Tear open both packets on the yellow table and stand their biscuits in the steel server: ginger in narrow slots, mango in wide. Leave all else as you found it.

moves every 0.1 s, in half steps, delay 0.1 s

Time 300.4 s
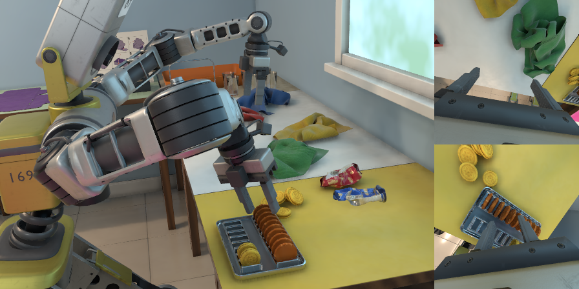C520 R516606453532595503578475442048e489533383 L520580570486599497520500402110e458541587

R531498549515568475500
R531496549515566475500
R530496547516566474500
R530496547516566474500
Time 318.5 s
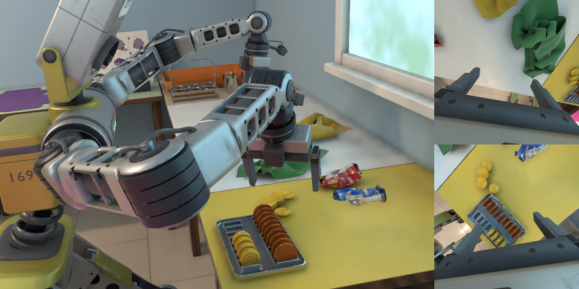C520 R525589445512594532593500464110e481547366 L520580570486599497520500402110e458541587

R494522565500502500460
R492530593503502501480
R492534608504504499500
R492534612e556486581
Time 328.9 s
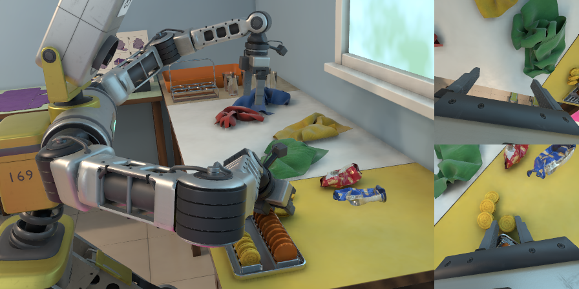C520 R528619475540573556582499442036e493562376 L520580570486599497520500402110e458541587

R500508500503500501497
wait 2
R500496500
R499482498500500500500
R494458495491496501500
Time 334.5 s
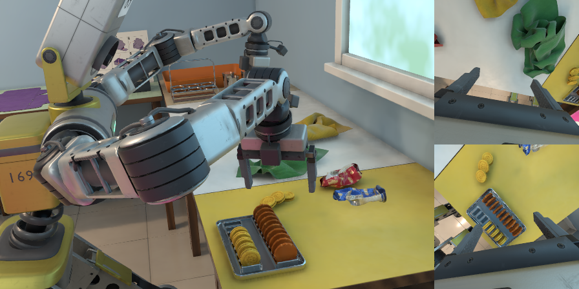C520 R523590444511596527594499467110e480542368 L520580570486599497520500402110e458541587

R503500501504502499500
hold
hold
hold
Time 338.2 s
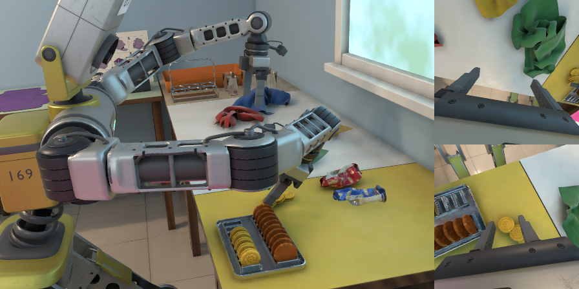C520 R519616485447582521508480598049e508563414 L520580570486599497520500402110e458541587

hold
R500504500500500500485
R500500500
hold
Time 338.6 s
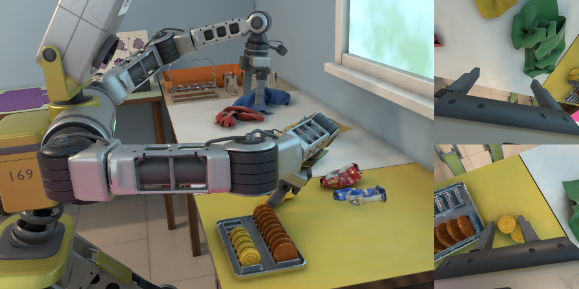C520 R519619485448583521509481598049e508565413 L520580570486599497520500402110e458541587

R500500500500500500496
hold
hold
R500488500
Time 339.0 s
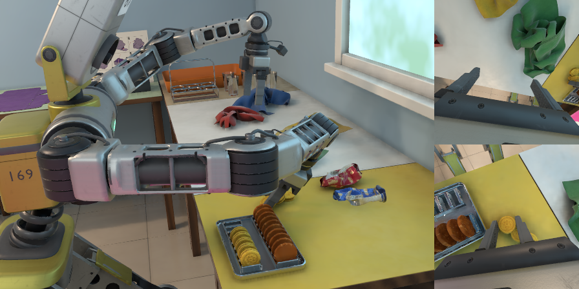C520 R519619485448583521510481598036e508565413 L520580570486599497520500402110e458541587

R500474500
R495454496495504496500
R492440491488512489500
R488444479476524480500
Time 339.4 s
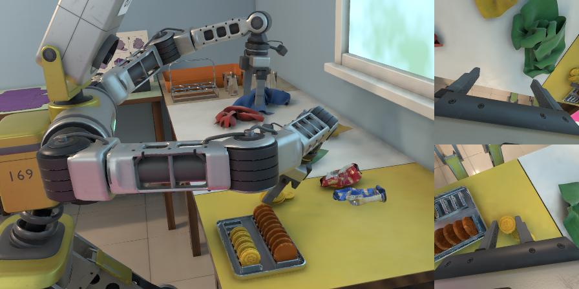C520 R519613485449583521511482598036e508562413 L520580570486599497520500402110e458541587

R484458470468536471500
R483474468463540467500e481426476
R484486467460542467500e480426492
R486494466457544466500
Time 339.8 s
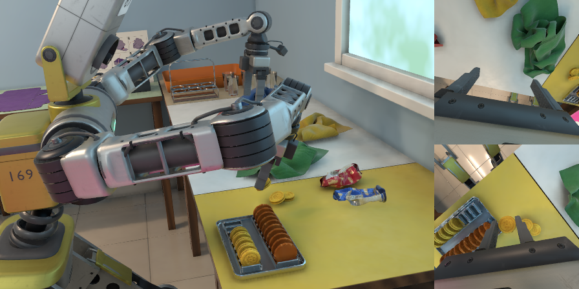C520 R516604479471595511531498595036e505548406 L520580570486599497520500402110e458541587

R483498465459544465500
R483500465459544465500
R483498465460544467500
R483496465460544467500
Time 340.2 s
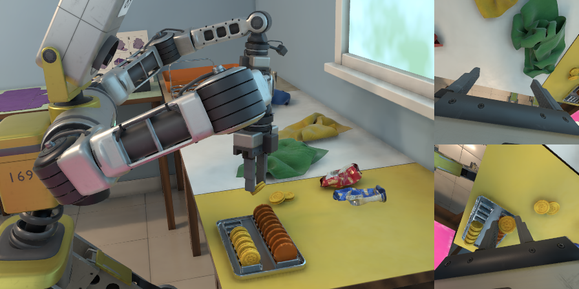C520 R512603472496599487561513578036e501535409 L520580570486599497520500402110e458541587

R481498465459542465500
R479500463459542465500
R476504461460544467500e483474567
R469518456460544467500
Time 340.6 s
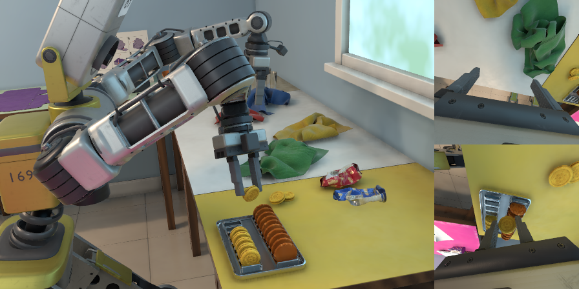C520 R508603464512590457585513551036e498527421 L520580570486599497520500402110e458541587

R464532455461540468500
R471532464472530478500
R480522478484518487500
R490512490493508493500
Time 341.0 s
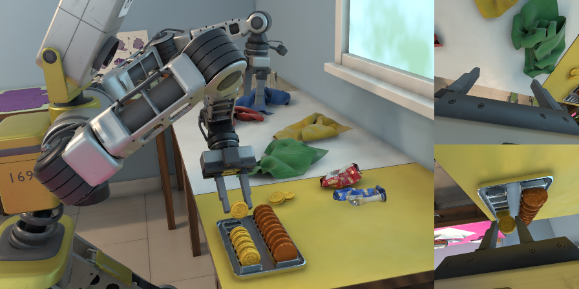C520 R502608455514572432597503522036e496526434 L520580570486599497520500402110e458541587

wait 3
R500500500
hold
hold
R501504497
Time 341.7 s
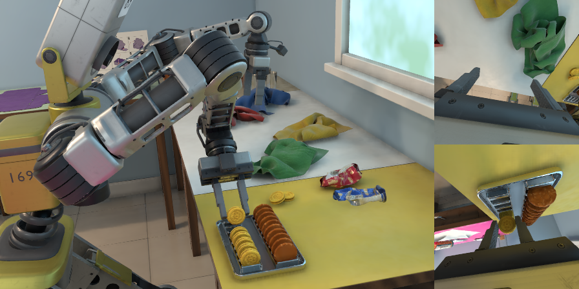C520 R501610454513569429598500519036e496527436 L520580570486599497520500402110e458541587

R499508496500502500500
R501514497
R500516500
R500520500
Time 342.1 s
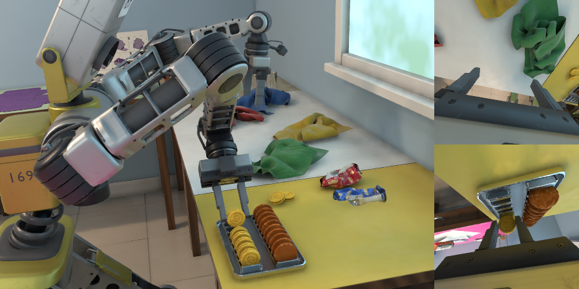C520 R501611453513570429598500518036e497528436 L520580570486599497520500402110e458541587

R500522500
R500518500
R500510500501500502512
hold
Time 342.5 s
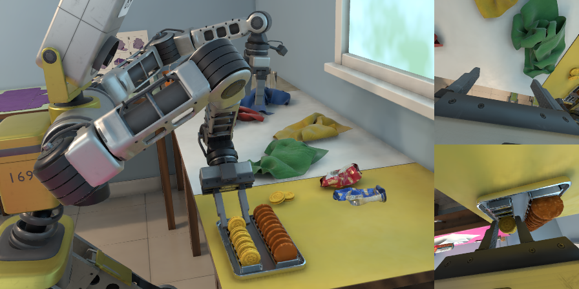C520 R501615453513569429598500518036e498531437 L520580570486599497520500402110e458541587

hold
hold
hold
hold
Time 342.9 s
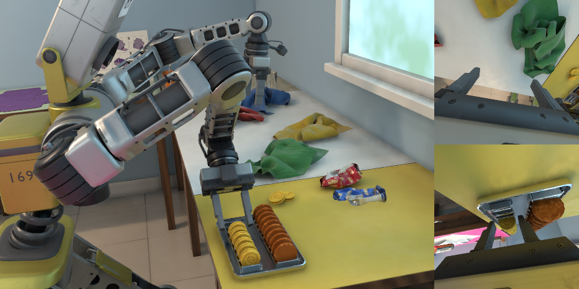C520 R501616453512570429598501518048e498531437 L520580570486599497520500402110e458541587

R500488500
R501472504501498502500
R507454514510490508500
R518444522519482514500
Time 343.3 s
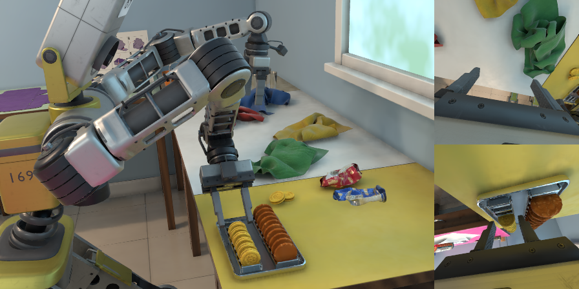C520 R501613454512570430598501519048e498529436 L520580570486599497520500402110e458541587

R528452530530470523500
R533470538539460532500e502492428
R536488541543456534500
R534498542545456534500
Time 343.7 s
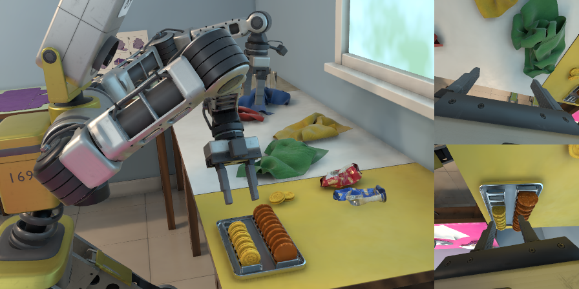C520 R506604460512585449591511540048e497525423 L520580570486599497520500402110e458541587

R531504542545456534500
R530504540544454535500
R527502540544454535500
R527502540545456534500
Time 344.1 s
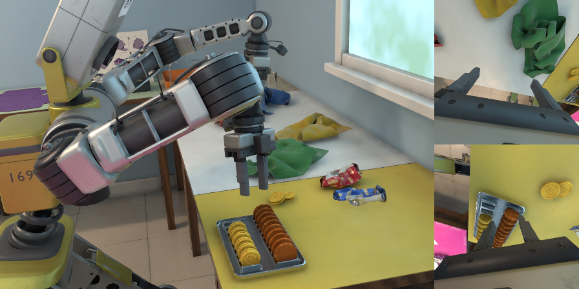C520 R513604469500598482569513571048e500533410 L520580570486599497520500402110e458541587

R527500540545456534500
R526498538544454535500
R525498536544454535500
R526500538545456534500
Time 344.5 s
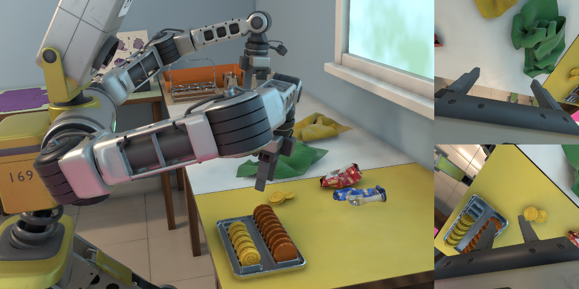C520 R518603477475596510540501592048e504546405 L520580570486599497520500402110e458541587

R530508540542458532500
R533520538537462528500
R527526532525474519500
R520524522514486510500
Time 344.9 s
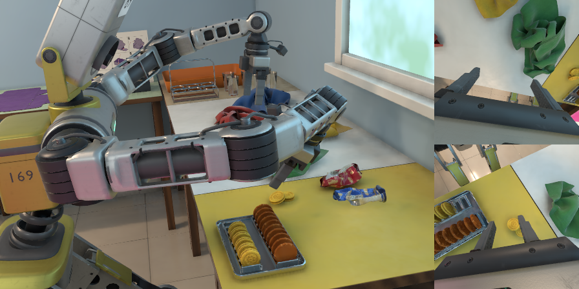C520 R525605485447581525513479597048e508560416 L520580570486599497520500402110e458541587

R512514511507494503500
R505506504
hold
hold
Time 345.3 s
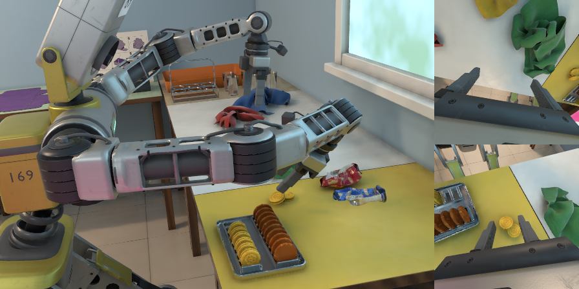C520 R527608488442577527508472596048e508564423 L520580570486599497520500402110e458541587

hold
R498512501501500502500
R495524503502500506500
R492536506502500506500
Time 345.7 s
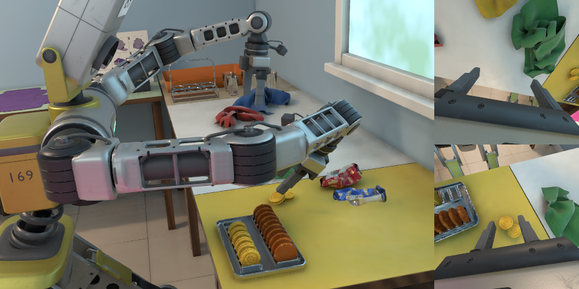C520 R527610489441576527508472596048e508564423 L520580570486599497520500402110e458541587

R490538507502500503500
R491532504
R494522502
hold
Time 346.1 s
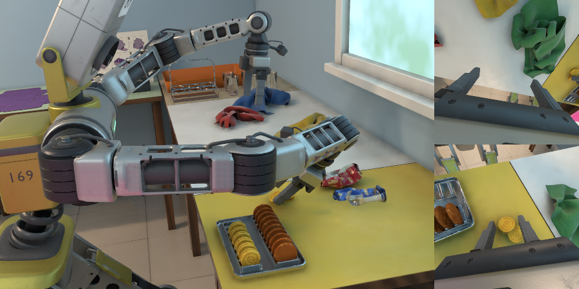C520 R525617490439574528509471595048e508569423 L520580570486599497520500402110e458541587

hold
R501500502
R501500502500500500486
hold
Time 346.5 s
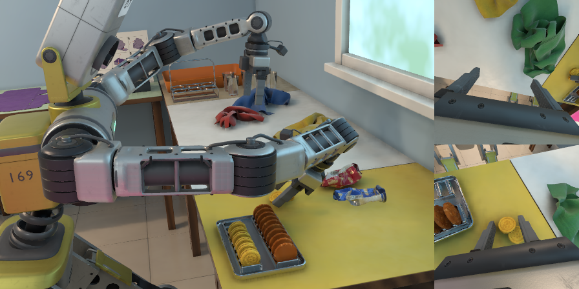C520 R525618490439574528509471595047e508570423 L520580570486599497520500402110e458541587

hold
R500500500500500500497
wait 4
R499488498
R501472497500502500500e502480492
R499452491495508496500e501462477 Le500500500
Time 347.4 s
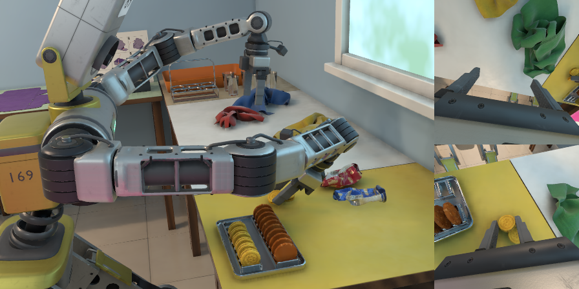C520 R525617490439574528509471595036e508569423 L520580570486599497520500402110e458541587

R495440486486514490500
R485444479475526481500
R478458472466538475500
R474476469462544470500
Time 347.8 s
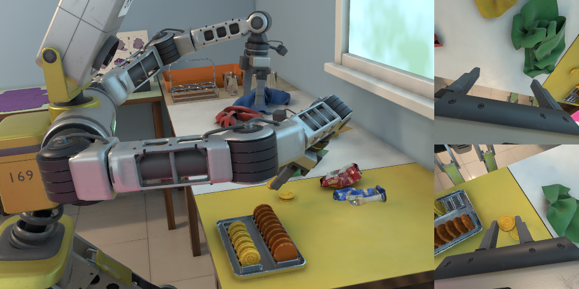C520 R524606487448581527518480596036e508559415 L520580570486599497520500402110e458541587

R474488469460546470500
R474498469458546471500
R475502467458546471500
R476502465458546471500e481434511
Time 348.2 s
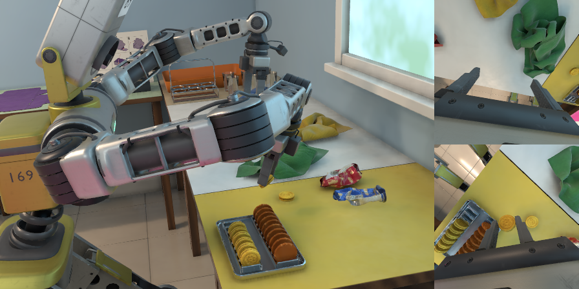C520 R518603480475596513547500589036e504545407 L520580570486599497520500402110e458541587

R473500465458546471500e479434526
R472498466458546471500
R473498465460546470500
R472498463458546468500
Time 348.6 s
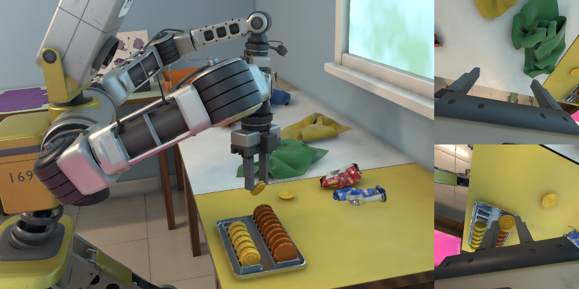C520 R513603473498599487574510566036e500532411 L520580570486599497520500402110e458541587

R468500464457546469500
R460514460459546472500
R456530457465542473500
R461534464474530479500
